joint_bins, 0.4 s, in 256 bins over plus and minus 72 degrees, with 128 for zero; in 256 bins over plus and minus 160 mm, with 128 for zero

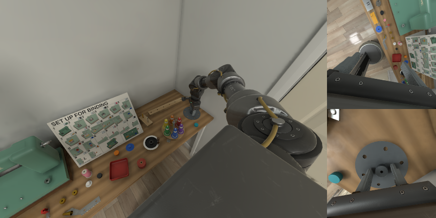R joints 72 53 -124 49 -44 20 -142, 475 -638 19, 0 0 -100, 86 -51 0, 48. L joints 150 40 -122 131 -69 39 -133, 380 280 482, 0 0 -100, 78 -62 0, 110. Torso joints 813. Base. Camera 112 -50 749, 53 -43 -73, -63 -78 0

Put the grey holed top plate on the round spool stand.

129 128 128 129 128 128 128 48 128 128 128 128 128 128 128 255 128 128 128 128
